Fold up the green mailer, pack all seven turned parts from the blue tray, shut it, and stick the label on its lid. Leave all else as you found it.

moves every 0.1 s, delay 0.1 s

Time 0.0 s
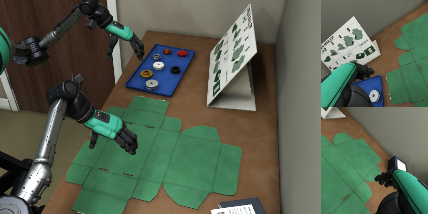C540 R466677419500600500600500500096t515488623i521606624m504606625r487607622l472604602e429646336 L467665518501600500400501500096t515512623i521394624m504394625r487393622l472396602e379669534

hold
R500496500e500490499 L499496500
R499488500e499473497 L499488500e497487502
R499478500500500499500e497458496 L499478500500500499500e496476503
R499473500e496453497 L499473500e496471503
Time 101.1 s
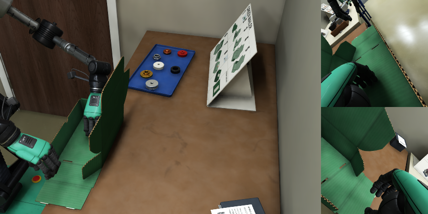C540 R416692411501600499600499491030t515524624i521569625m504570626r488570622l472572609e315645377 L439715477501600499514501599056t516490624i522419625m504419625r487417621l473415609e387665560

Lt499498500
Li499498501
Lt499497500i499497501m500498501
R498504500500501499500t500495500i500505500m500505500r500505500l500505500 Lt499496500m500497501
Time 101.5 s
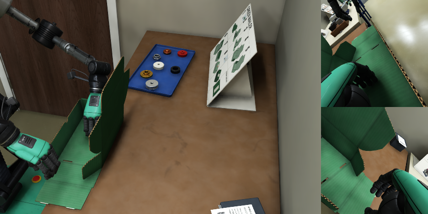C540 R416692411501600500600499491030t515524624i521569625m504570626r488570622l472572609e315645377 L439715477500600499514501599056t516491624i522420625m504419625r487417621l473415609e387665560

R488516502499504494500t500492500i500508500m500508500r500508500l500508500 Lt498496500
R478526504498507490500 Li499496500
R473530505499508488500 Lt498496500m500497501
R478529508499506488500 Lt498495500
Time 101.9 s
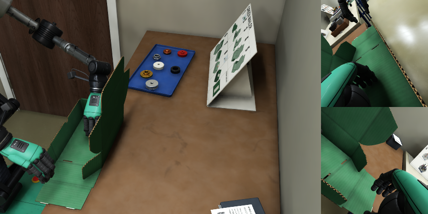C540 R409701413513599497598487483045t515517624i521577625m504577626r488578622l472580609e306643376 L439715477500600499514501599056t516490624i521419625m504418625r487417621l473415609e387665560

R489530513498504489500 Li498496500m501497501
R500526520498502491500
R508517527499501494500e504533519 Lt498495501
R514508530e511531518 Lm501496502
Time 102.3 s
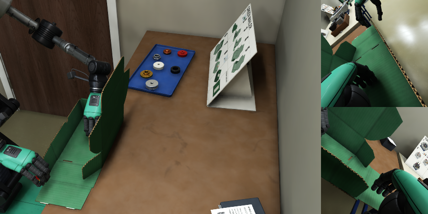C540 R407710421525597495595474480046t515516624i521577625m504578626r488578622l472580609e302653382 L439715477501600499513501599057t516490624i520418625m504418625r487417621l473415609e387665560

R519503523500500499500e516526517
R523502513e518520514 Lt497494500i500497501
R527501504500500502500e521514510
R529500502501500504500e526511509 Lt498496499i501500500m499499500
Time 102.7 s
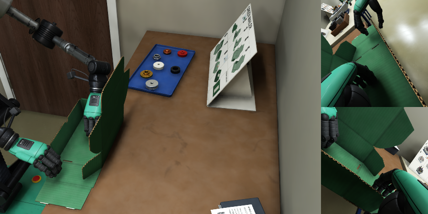C540 R415711427525597495594474480046t515516624i521577625m504578626r488578622l472580609e309662387 L439715477501600499513501599057t516489625i520416626m505418625r487417621l473415609e387665560

R529499504501500507500e529509510 Lt499493500i501503500m499501500
R527498510502500508500e532509512 Lt499490499i501506499m499502499
R523497518502500509500 Lt499490500i501505500m500502500
R519496526502500510500 Lt499491499i501504500m500501500
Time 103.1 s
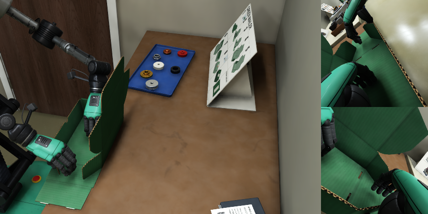C540 R425711431515599497597485479047t513515624i521577625m504578626r488578622l472580609e322666392 L439715477501600500513500599057t516491625i520417625m504419625r487417621l473415609e388665560

R516496533502500511500t502502500 Lt499492499
R512497536502500510500t503502500 Lt499493499i501503500
R507498535502500507500 Lt499494500m500499500
R502499532501500505500t503501501 Lt499495500i501502500
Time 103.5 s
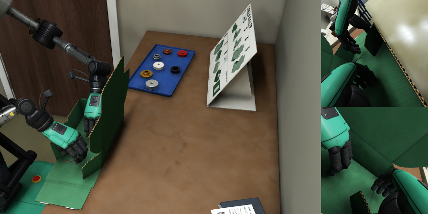C540 R429709445502600500598498479045t515517624i521577625m504578626r488578622l472580609e334670402 L440715477501600499513501599057t517490624i521417625m504420625r487417621l473415609e387665560

R499500527 Lt499496501m500499501
R498500521 Lm500499501
R499501512t501499500 Lt499497501i500501501
R500501503t501497500
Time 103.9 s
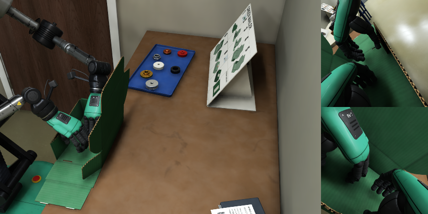C540 R428709453500600500598500479042t515520625i521577625m504578626r488578622l472580609e337672407 L439715477501600500513500599056t516490624i521418625m504420625r487417621l473415609e388665560

R501502493
R501502483t501495500 Lt499496500i500501500
R500501470t499495499e490491481
R499501463t499496499
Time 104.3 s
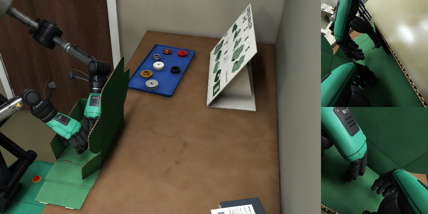C540 R428709448500600500598500479046t517516625i521577625m504578626r488578622l472580609e335670403 L439715477501600499513500599056t516490625i521417625m504419625r487417621l473415609e388665560

R496501460
R493502459t499498500
R492501455t499501500
R492501451t499502500 Lt499497500
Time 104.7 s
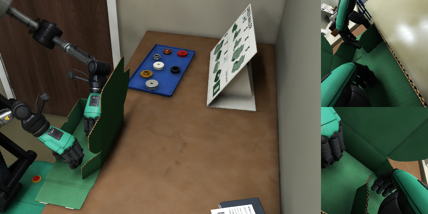C540 R425709431500600500598500479048t515514624i521577625m504578626r488578622l472580609e327665393 L439715477501600499513500599056t516490624i521417625m504420625r487417621l473415609e388665560

R493501448
R494501454
R497501473 Li500501500
R500500491 Lt499498500
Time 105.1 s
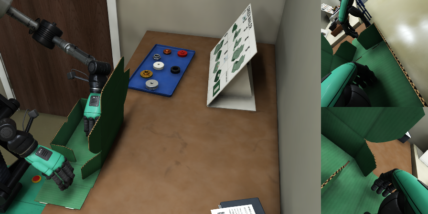C540 R422709413500600500598500479047t515516624i521577625m504578626r488578622l472580609e320659386 L439715477501600499513500599056t516490624i521418625m504420625r487417621l473415609e387665560

hold
R502501500
hold
hold
R502502500
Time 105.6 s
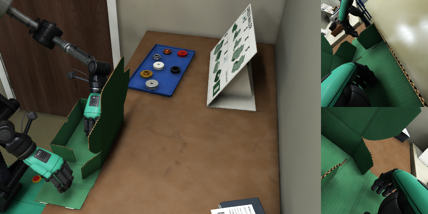C540 R422709413500600500598500479047t515516624i521577625m504578626r488578622l472580609e320659386 L439715477501600499513501599057t516490624i521418625m504420625r487417621l473415609e387665560

R503503500
hold
hold
R503501498502500500500i500501500r500501500l500501500
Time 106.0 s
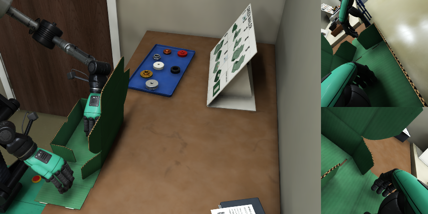C540 R423710413500600500598500479047t515516624i521577625m504578626r488578622l472580609e320659386 L439715477501600499513501599057t516490624i521418625m504420625r487417621l473415609e387665560

R514502491509498499500t500494500i500507500m500506499r500507500l501504500
R525502482516495498500t500488500i500512500m500512499r500512500l501508500
R534501481516492498500t500485500i500515500m500515500r500515500l500511498
R536501488511490498500
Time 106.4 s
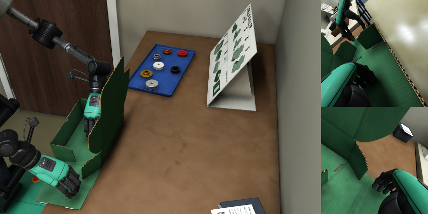C540 R431710408501599516599501486069t515505624i521589625m504589625r488590622l473589609e323658386 L439715477501600499513500599057t516490624i521418625m504420625r487417621l473415609e387665560

R528500508505493499500l500506498e524501508
R516500527l500502499
R504500538498502500500l500502500
R497501540496506500500l500502499
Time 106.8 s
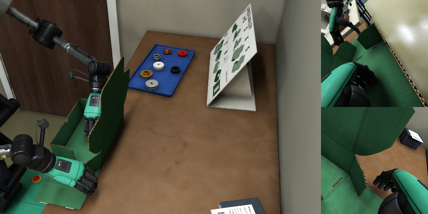C540 R438710417501598520600501491079t515499624i521594625m504594625r488595622l473594607e331660390 L439715477501600499513501599057t516490624i521418625m504420625r487417621l473415609e387665560

R491501540494508500500l500501500
R489500541492509501500
R492500542490507502500l499500500
R498500543489504502500
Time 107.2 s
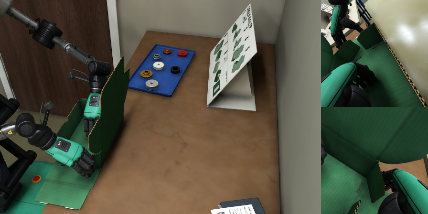C540 R433710433502600510598500479080t515499624i520594625m504594625r488595622l472595607e332665396 L439715477501600499513501599057t516490624i521418625m504420625r487417621l473415609e387665560

R504500540491501502500l500501500
R508500536494500502500
R511500529
R512500522499499501500
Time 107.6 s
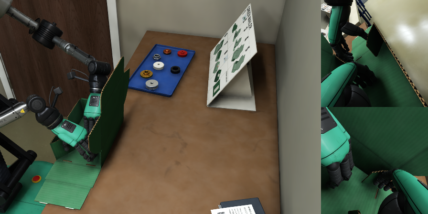C540 R435710447500600501597500477079t514500624i521594625m503594625r488595622l472595607e340669405 L439715477501600499513501599057t516490624i521418625m504420625r487417621l473415609e387665560

R508501512t501499501
R503501502m501501500
R497501490t502500501
R493501479t501500500e489495483
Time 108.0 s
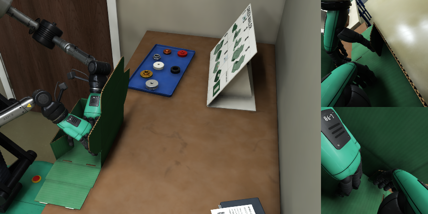C540 R436709449500600500598500478080t515499625i521594625m504594625r488595622l472596607e341669407 L439715477501600499513501599057t516490624i521418625m504420625r487417621l473415609e387665560

R489502467e482492476
R485502459t500501500i500498501m500499500e476490472
R482501452t500505501i500496501m500498500e470487469
R480499448500498501500t500506501e468482467
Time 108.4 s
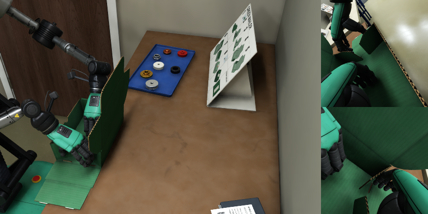C540 R430710433500600500598500478077t516501625i521592626m504593625r488595622l472596607e332665396 L439715477501600499513501599057t516490624i521418625m504420625r487417621l473415609e387665560

R475492451500494501500t499498499i500502499m500501500e465474464
R470484457500489501500
R465475465500484500500
R464471472501482501500i500501500
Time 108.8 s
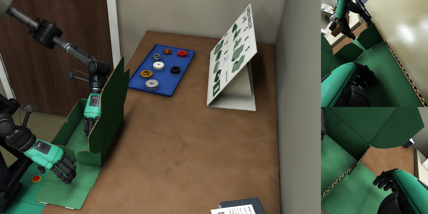C540 R418703415500600500600500492079t515500624i521594625m504594625r488595622l472596607e316652381 L439715477501600499513501599057t516490624i521418625m504420625r487417621l473415609e387665560

R477480484501487501500
R492492494
L499514503
hold
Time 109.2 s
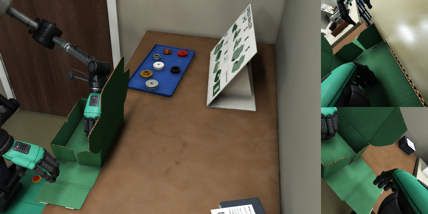C540 R411698411500600500600500504080t515499624i521594625m504594625r488595622l472596607e310642375 L439715477501600499513501599057t516490624i521418625m504420625r487417621l473415609e387665560

hold
hold
R502501499
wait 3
Rt505503501i500503500m500501500
Rt530519500i501512497m500509500r499504500l500501500
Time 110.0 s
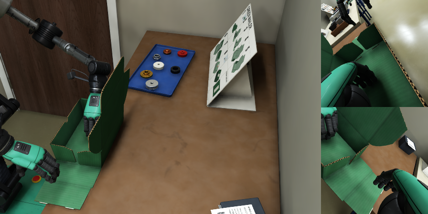C540 R411698411500600500600500504080t516500624i521595625m504594625r488595622l472596607e310642375 L439715477501600499513501599057t516490624i521418625m504420625r487417621l473415609e387665560

Rt553546488i503532487m500526497r499512498l497506497
Rt551569469i505539478m500541490r497532490l493514492
Rt518578455i504529481m500542482r496537483l490522484
Rt487562460i502515488m500526486r497529484l491522481
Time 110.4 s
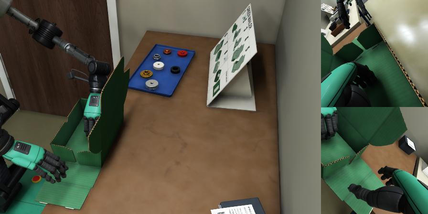C540 R411698411500600500600500504052t577569596i525635606m504637616r485626613l466609599e310642375 L439715477501600499513501599057t516490624i521418625m504420625r487417621l473415609e387665560

Ri501508492m500513489r498514489
Rt488513491i501505494m500508492r499508492
Rt494504498r499506494
R491507503
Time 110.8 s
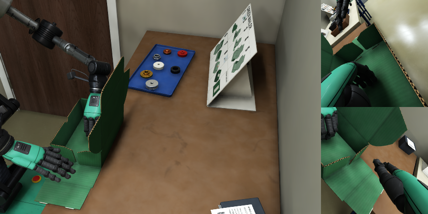C540 R411698411500600500600500504029t558604573i527643597m504653603r483643599l461621588e310642375 L439715477501600499513501599057t516490624i521418625m504420625r487417621l473415609e387665560

R472519510500500499500t498500501l499502497
R457528517500500498500
R452531520500500497500
R453531520500500497500
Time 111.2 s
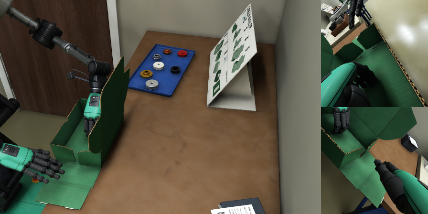C540 R396707417503600500600497504030t555604574i527643597m504654602r482645597l461620588e301635373 L439715477501600499513501599057t516490624i521418625m504420625r487417621l473415609e387665560

R453531520500500498500
R457533519501499498500
R465537517501499497500
R479541512500498496500
